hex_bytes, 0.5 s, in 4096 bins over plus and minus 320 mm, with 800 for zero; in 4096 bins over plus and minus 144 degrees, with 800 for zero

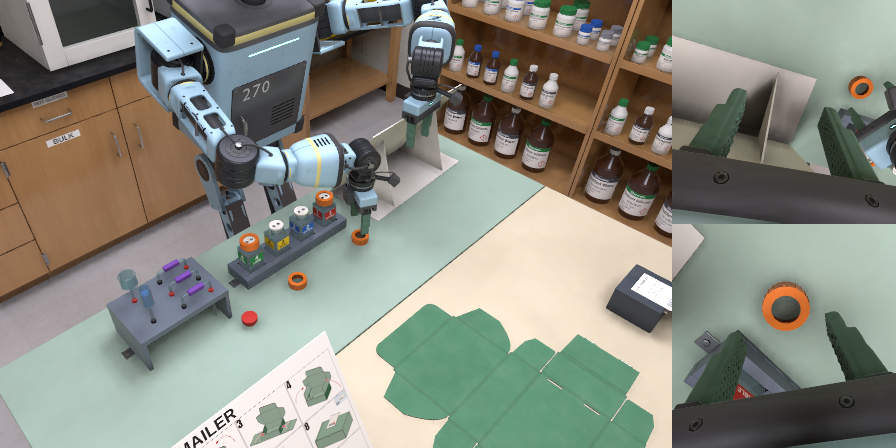R 79 975 1147, 0 100 1, 31 1 -95, 68. L 227 783 1262, 0 100 0, -62 0 -78, 62. Base. Camera 1044, 1 65 76, 100 -2 0

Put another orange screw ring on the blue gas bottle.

8127FC82D8017FE7F16138008008008008008006ED800800800
